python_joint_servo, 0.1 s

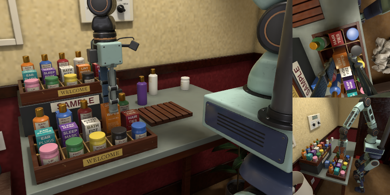R joints -27 27 20 114 -14 41 147, 347 305 935, 0 0 -100, -100 1 0, 42. Torso joints 377. Base. Camera -311 536 1192, 83 -45 -33, -48 -88 -2
arm.servo_j([-0.475, 0.479, 0.353, 1.987, -0.252, 0.718, 2.561])
arm.gripper.move(0.042)
torso.move(0.377)
base.move(0.000, 0.000, 0.000)

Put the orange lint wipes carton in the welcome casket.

arm.servo_j([-0.473, 0.521, 0.357, 1.996, -0.290, 0.674, 2.598])
arm.gripper.move(0.039)
